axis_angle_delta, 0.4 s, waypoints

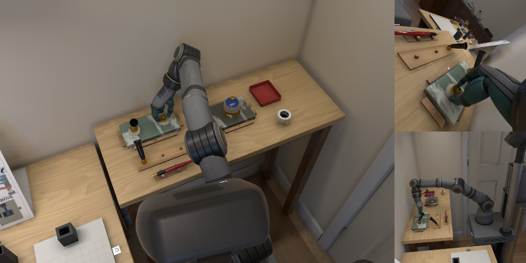R 540 32 40, 1 0 -100, -17 99 0, 12, tips 13 23 105, 13 58 105, 5 36 62. Base. Camera -182 220 941, 55 -23 -80, -41 -91 -2

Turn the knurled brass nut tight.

position: 0.0 0.0 0.1; rotation: 0.00 0.00 -1.00 33.0; gripper: 0.0; thumb: 0.1 1.0 -0.3; index: 0.1 -0.9 -0.2; middle: 0.0 0.0 -0.2
base: 0.0 0.0 0.0
